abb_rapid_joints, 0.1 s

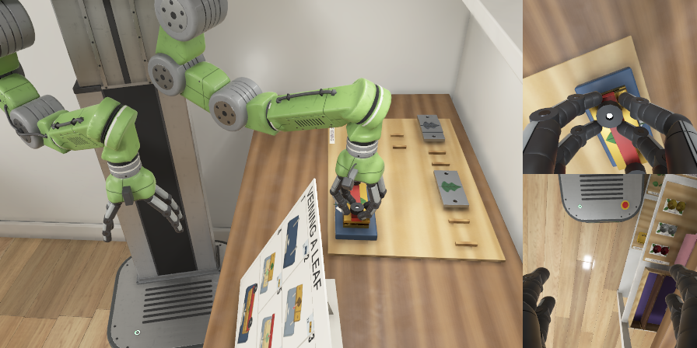R joints -45 -42 92 64 118 150 73, 316 38 92, 0 0 -100, 0 100 0, 126, tips 18 -74 147, 18 74 147, -18 74 147, -18 -74 147. L joints 50 -26 86 51 57 -144 62, 331 494 79, 0 0 -100, -58 -81 0, 17, tips 18 16 147, 18 -16 147, -18 -16 147, -18 16 147. Torso joints 635. Base. Camera 1057 242 755, -79 6 -61, 12 99 -7
T_ROB_R: MoveAbsJ [-45.0,-42.1,91.6,64.2,117.9,150.4,72.8], vmax, fine, tool0;
T_ROB_R: g_MoveTo 126.1;
T_ROB_R: Set_thumb [18.4,-73.8,146.7];
T_ROB_R: Set_index [18.4,73.6,146.7];
T_ROB_R: Set_middle [-18.4,73.6,146.7];
T_ROB_R: Set_ring [-18.4,-73.6,146.7];
T_ROB_L: MoveAbsJ [49.6,-26.1,86.0,50.8,56.9,-144.0,61.6], vmax, fine, tool0;
T_ROB_L: g_MoveTo 16.6;
T_ROB_L: Set_thumb [18.3,16.4,146.7];
T_ROB_L: Set_index [18.4,-16.2,146.6];
T_ROB_L: Set_middle [-18.4,-16.0,146.5];
T_ROB_L: Set_ring [-18.4,16.3,146.6];
Set_torso [634.8];
Set_base [0.0,0.0,0.0];

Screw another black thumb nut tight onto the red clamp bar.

T_ROB_R: MoveAbsJ [-45.0,-42.1,91.7,64.1,117.8,150.4,72.8], vmax, fine, tool0;
T_ROB_L: MoveAbsJ [49.7,-26.7,86.6,50.7,56.2,-142.9,90.3], vmax, fine, tool0;
T_ROB_L: g_MoveTo 17.1;
T_ROB_L: Set_thumb [18.5,16.4,147.0];
T_ROB_L: Set_index [18.4,-16.4,146.5];
T_ROB_L: Set_middle [-18.4,-15.9,146.5];
T_ROB_L: Set_ring [-18.4,16.4,146.4];
Set_base [0.0,0.1,0.0];
